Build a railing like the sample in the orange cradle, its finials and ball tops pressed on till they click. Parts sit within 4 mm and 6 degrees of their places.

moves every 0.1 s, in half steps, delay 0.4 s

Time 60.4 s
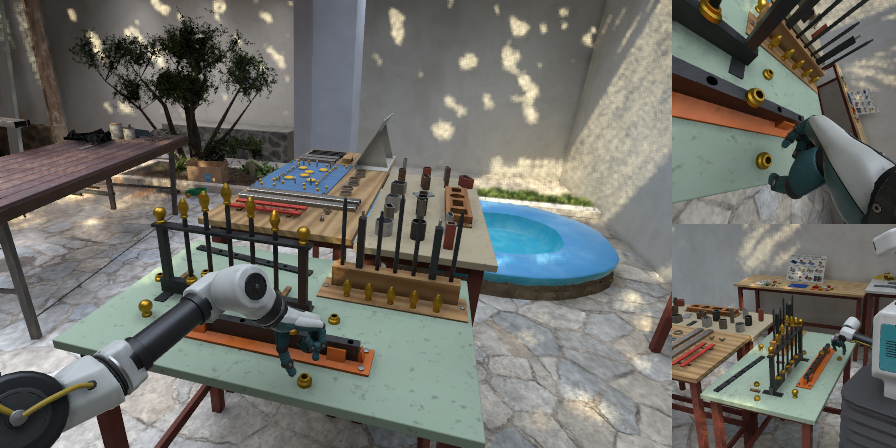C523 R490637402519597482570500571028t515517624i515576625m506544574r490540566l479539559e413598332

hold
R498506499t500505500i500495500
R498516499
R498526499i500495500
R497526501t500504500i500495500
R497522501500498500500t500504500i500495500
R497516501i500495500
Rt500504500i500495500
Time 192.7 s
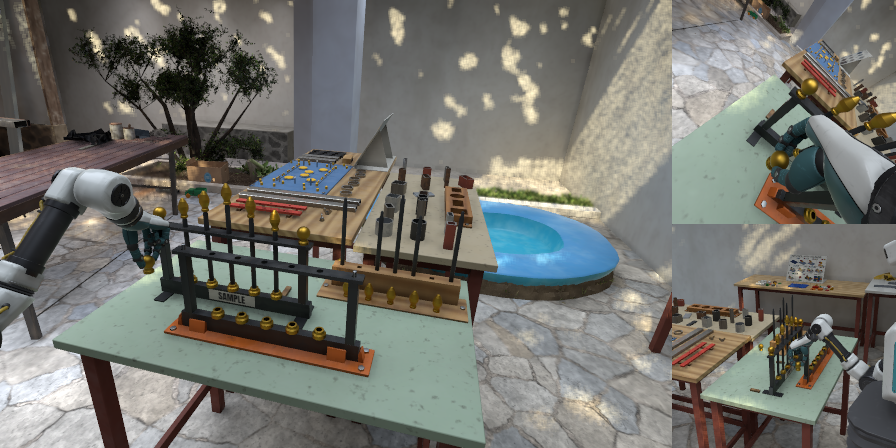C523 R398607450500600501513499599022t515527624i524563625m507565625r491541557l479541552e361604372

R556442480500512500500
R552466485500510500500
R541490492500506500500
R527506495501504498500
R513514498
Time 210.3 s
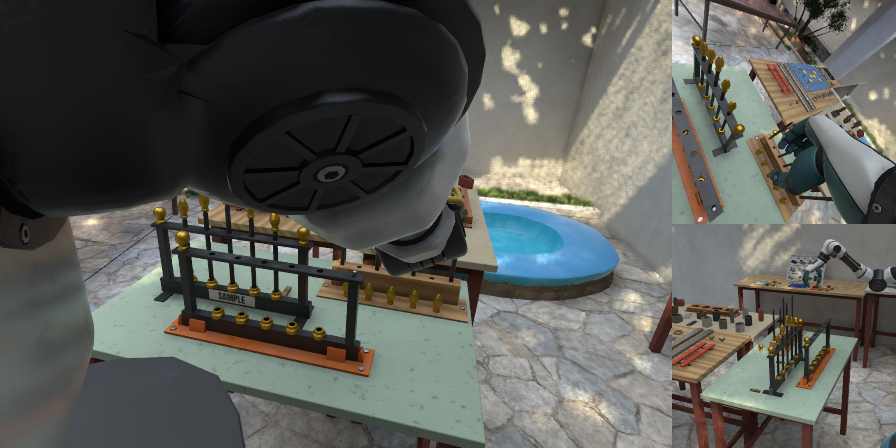C523 R513549442499600499468501595032t515523625i521570625m504571625r488571622l473573609e524544353

B483459526
B483460525
B483461524
B483462524
B484463524
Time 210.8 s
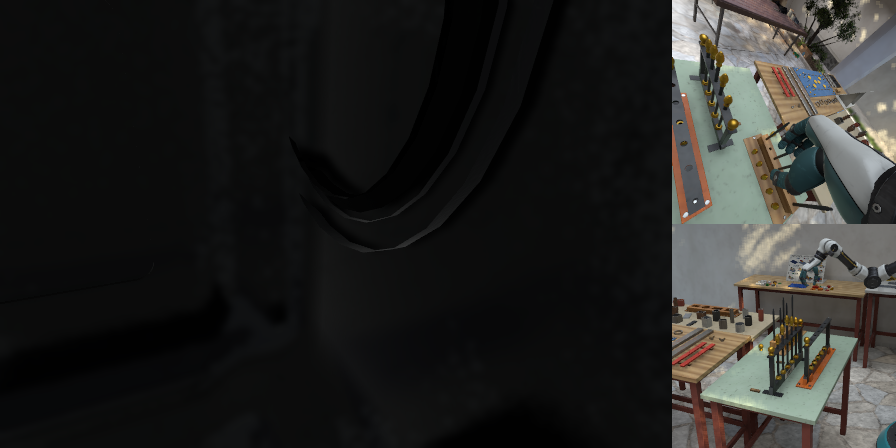C523 R520549446499600499459501591032t515523625i521570625m504571625r488571622l473573609e540544359

B485464523
B485465523
B485466522
B486467521
B487469519
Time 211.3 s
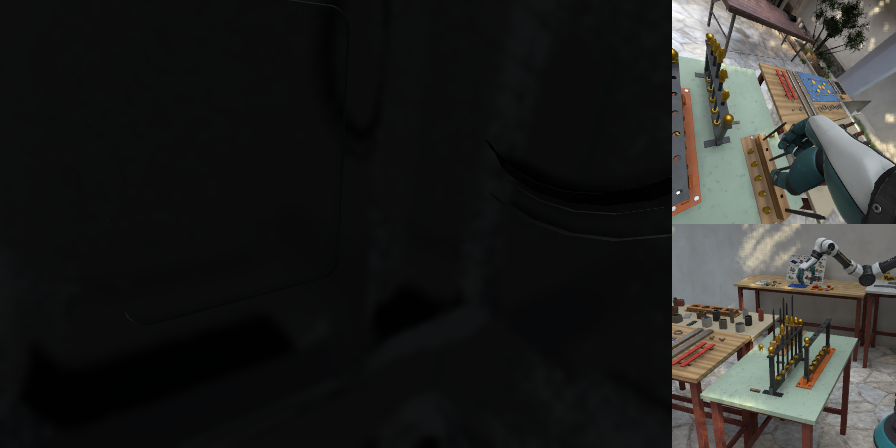C523 R526549451499600499451501587032t515523625i521570625m504571625r488571622l473573609e553544366

B487470519
B487472519
B488472518
B488474517
B489475516
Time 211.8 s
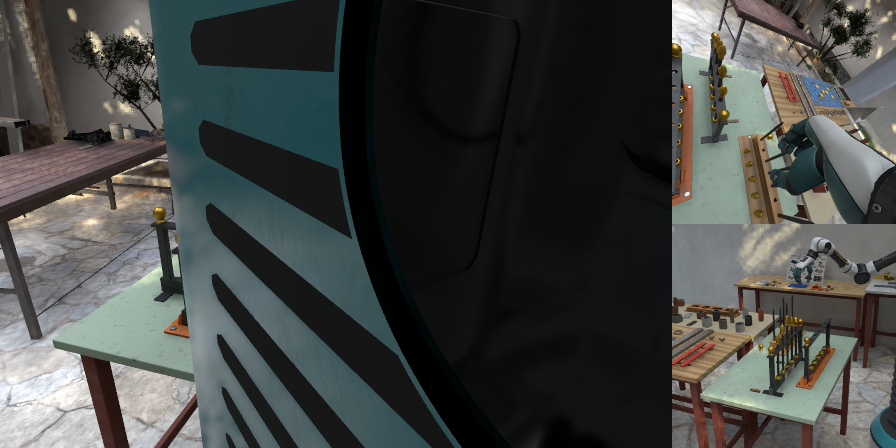C523 R531549455499600498445501583032t515523625i521570625m504571625r488571622l473573609e564544373

B490477515
B491478513
B491480513
B491482512
B492483511
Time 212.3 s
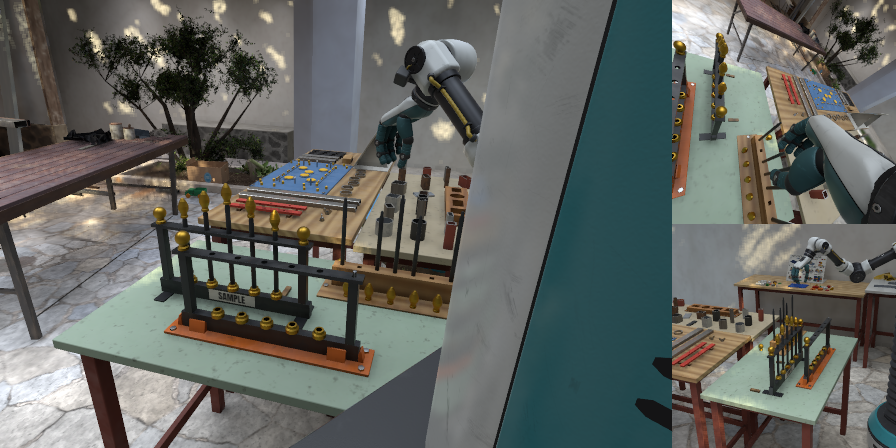C523 R534549459500600498440501580032t515523625i521570625m504571625r488571622l473573609e573544379

B493484510
B494486509
B495488508
B495489507
B496491506
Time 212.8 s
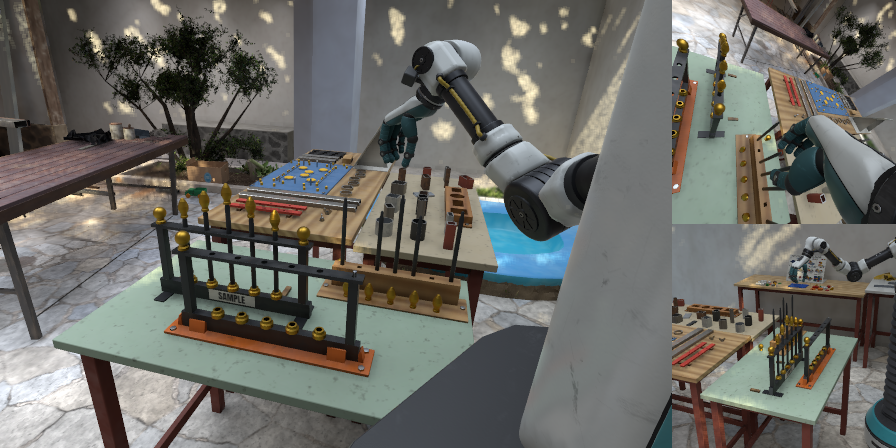C523 R536549462500600499436501577032t515523625i521570625m504571625r488571622l473573609e579544384

B497493505
B498495503
B498496502
hold
hold
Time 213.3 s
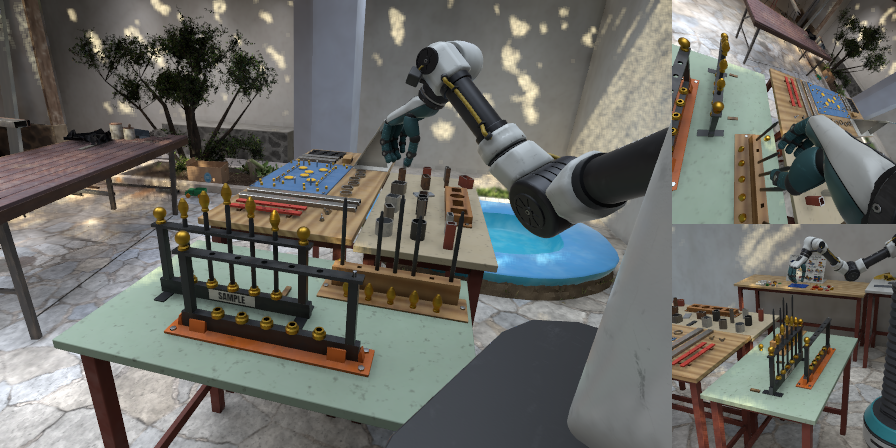C523 R537549464500600498434501575032t515523625i521570625m504571625r488571622l473573609e582544387

hold
hold
R506508513500506500500
R512522530500512500500
R518540551500520500500
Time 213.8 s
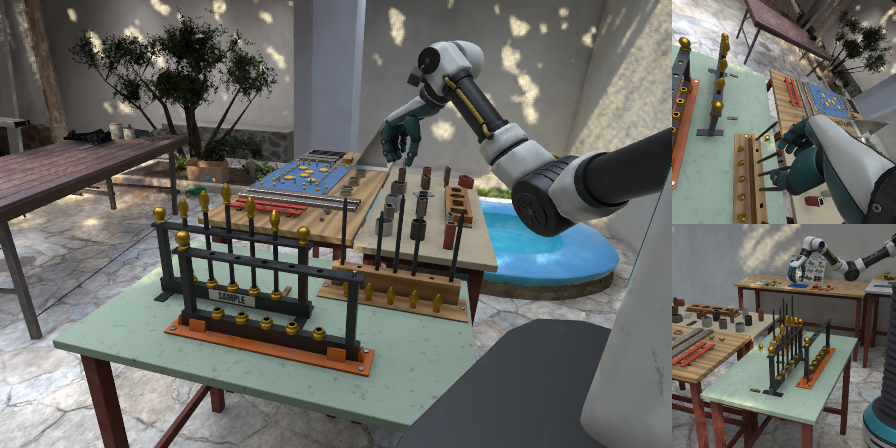C523 R538549464500600498434501575032t515523625i521570625m504571625r488571622l473573609e583544387

R522552563503522499500
R524566568503524499500
R525572566503524499500
R524570556503524499500
R520560539504522499500
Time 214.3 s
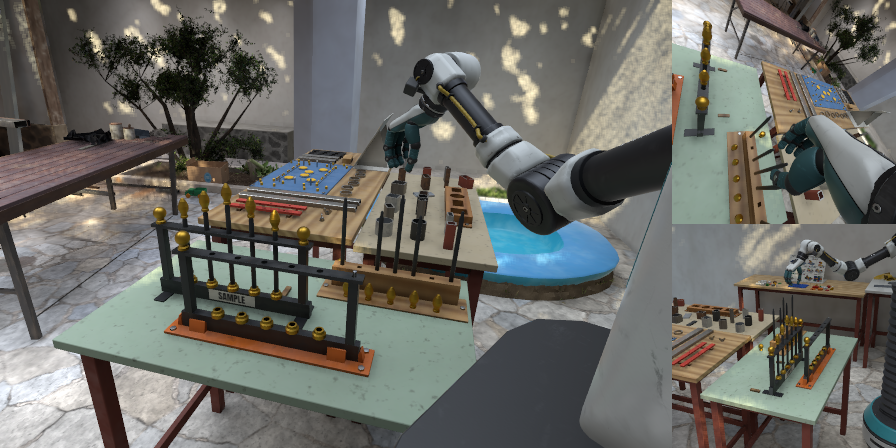C523 R540555472500600498442501581032t515523625i521570625m504571625r488571622l473573609e582544388

R515546524504516499500
R509532512503510499500
R503516503
R501508498502502501500
hold
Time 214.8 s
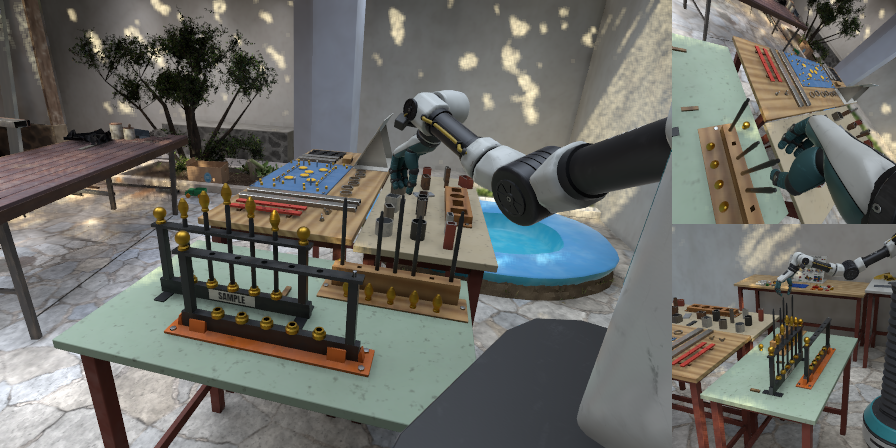C523 R546572486500600499458501591032t515523625i521570625m504571625r488571622l473573609e576541389

hold
hold
hold
hold
R501508496t500506500i500495500m500496501r500495500l500495500
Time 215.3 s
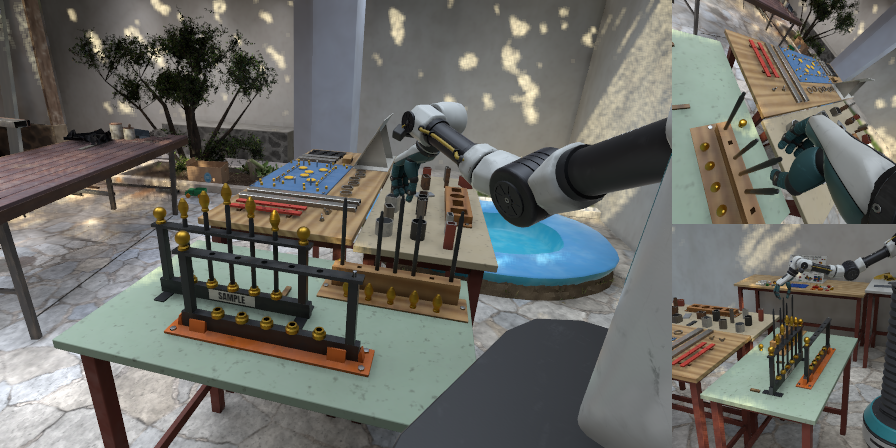C523 R547577488500600500461500592032t515523625i521570625m504571625r488571622l473573609e575542389

R501522496
R499534496t500506500i500495500m500495500r500495500l500495500
R499536496t500505500i500495500m500494500r500495500l500495500
R499532496t500504500i500495500m500494500r500495500l500495500
R499520496503500499500t500505500i500495500m500495500r500495500l500495500
R499508496t500505500i500494500m500494500r500494500l500495500
Rt500505500i500495500m500494500r500495500l500495500
